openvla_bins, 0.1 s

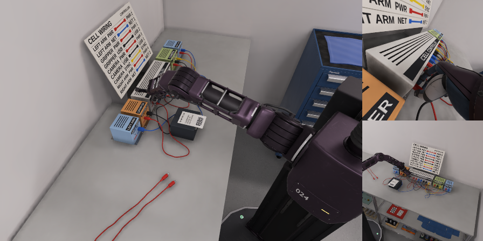R -125 -96 1147, -16 64 75, 22 -72 66, 10, tips 13 25 105, 20 49 106, 1 46 105, -9 36 47, -18 35 43. Base. Camera 831, 0 -68 -73

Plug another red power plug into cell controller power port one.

129 125 124 128 128 128 57 128 127 128 128 130 128 129 131 128 128 128 129 128 128 129 128 128 128
